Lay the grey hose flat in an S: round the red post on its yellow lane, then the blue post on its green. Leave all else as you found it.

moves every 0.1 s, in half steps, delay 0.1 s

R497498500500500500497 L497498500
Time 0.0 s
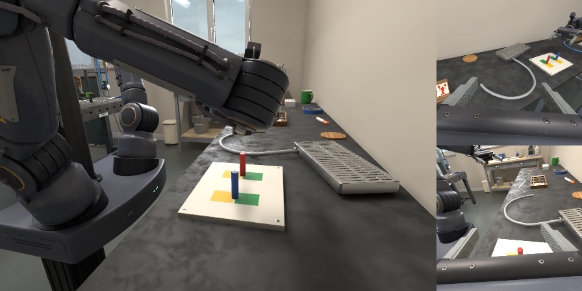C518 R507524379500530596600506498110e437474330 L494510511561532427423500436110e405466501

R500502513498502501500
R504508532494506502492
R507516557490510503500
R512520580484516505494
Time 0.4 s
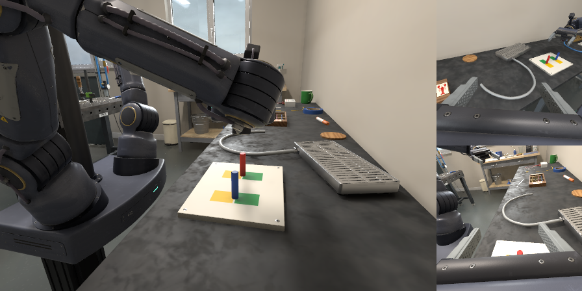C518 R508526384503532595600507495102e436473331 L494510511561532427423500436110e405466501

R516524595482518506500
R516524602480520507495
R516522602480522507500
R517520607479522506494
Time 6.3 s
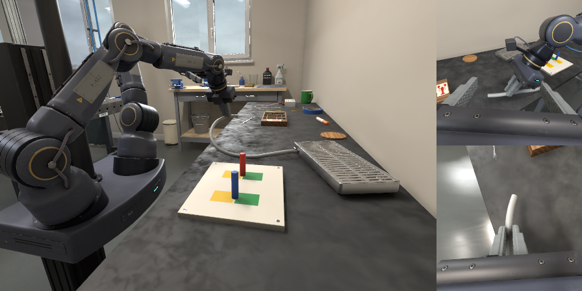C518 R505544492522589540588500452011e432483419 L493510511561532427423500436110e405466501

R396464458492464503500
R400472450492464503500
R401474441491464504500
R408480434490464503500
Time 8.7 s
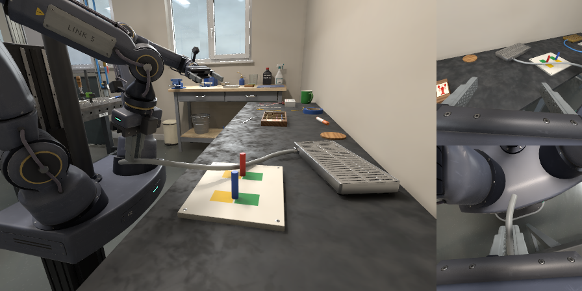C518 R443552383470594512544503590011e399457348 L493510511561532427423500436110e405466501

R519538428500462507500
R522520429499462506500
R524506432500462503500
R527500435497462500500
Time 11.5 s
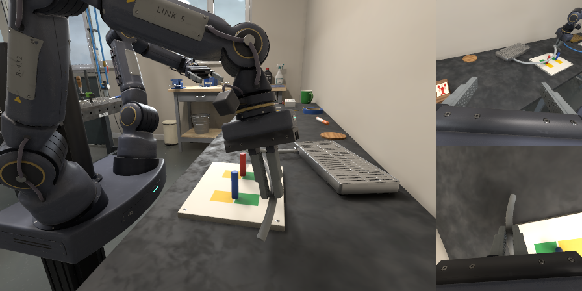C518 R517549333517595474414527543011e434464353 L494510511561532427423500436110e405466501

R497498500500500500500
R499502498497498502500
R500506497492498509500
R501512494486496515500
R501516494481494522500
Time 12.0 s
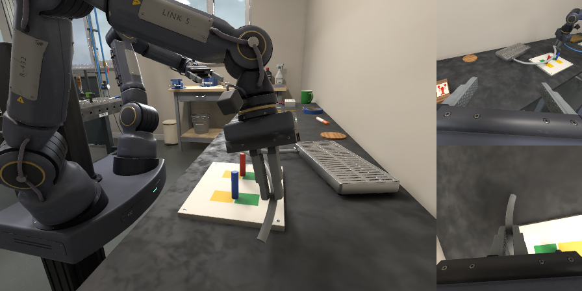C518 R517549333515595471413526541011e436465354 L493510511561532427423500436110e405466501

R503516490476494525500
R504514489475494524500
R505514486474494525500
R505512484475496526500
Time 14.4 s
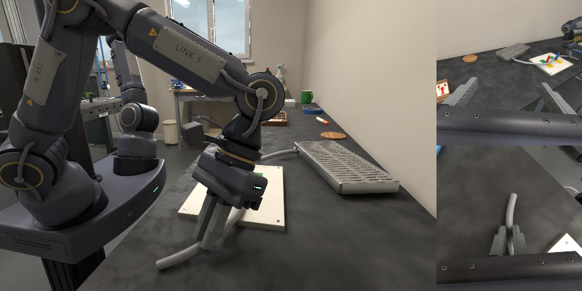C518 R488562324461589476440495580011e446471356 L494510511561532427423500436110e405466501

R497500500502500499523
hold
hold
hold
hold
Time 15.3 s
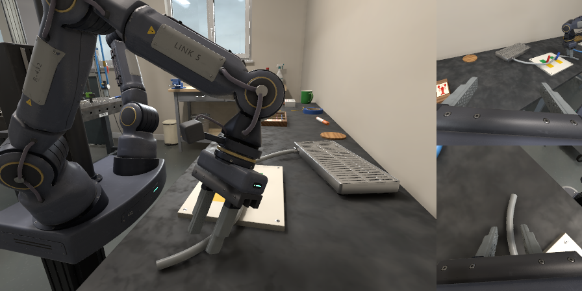C518 R488561324461589477440495580040e445471355 L494510511561532427423500436110e405466501

R494420502500498493500
R488410504500494483510
R482416509500492473500
R478430511499492466508
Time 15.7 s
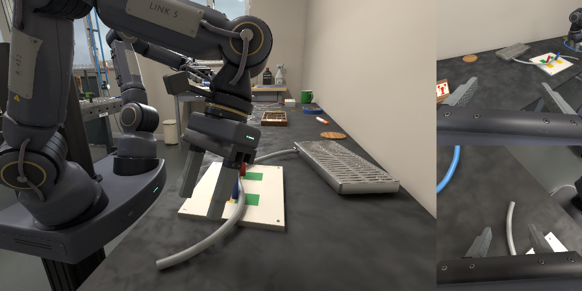C518 R487544325470592476438501578063e435465354 L494510511561532427423500436110e405466501

R478446511499490466500
R480458510499490466506
R482468509499492466500
R483478508499492471503
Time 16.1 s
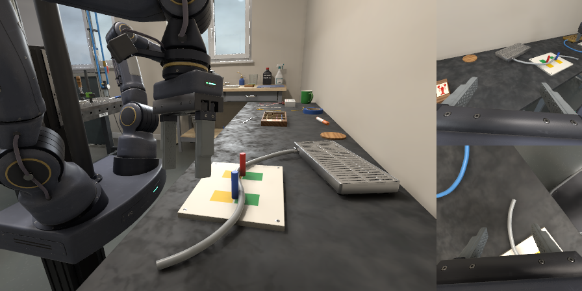C518 R483533327497596474435518574077e411458348 L493510511561532427423500436110e405466501

R486486508499494478500
R492494506500496487500
hold
R499498498502500499500
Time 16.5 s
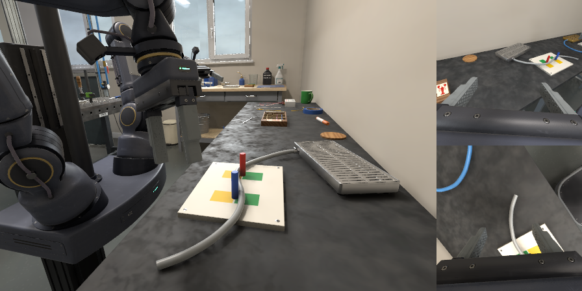C518 R480530329512596474435528571080e397459342 L493510511561532427423500436110e405466501

hold
hold
hold
hold
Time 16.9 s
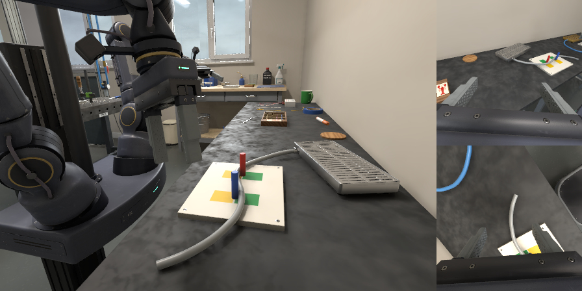C518 R480530329512596474435528571080e396459342 L493510511561532427423500436110e405466501

hold
hold
hold
hold
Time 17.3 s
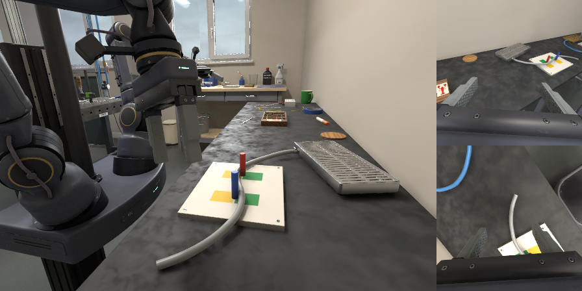C518 R480530329512596474435527571080e397459342 L493510511561532427423500436110e405466501

hold
hold
hold
hold
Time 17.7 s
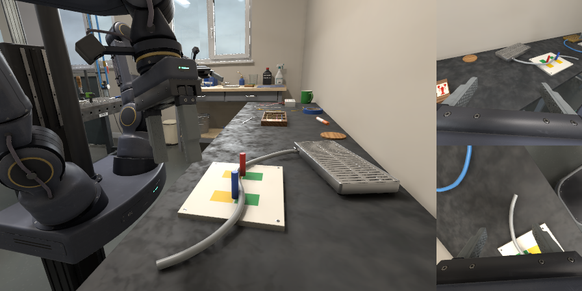C518 R480530329512596474435527571080e397459342 L493510511561532427423500436110e405466501

done
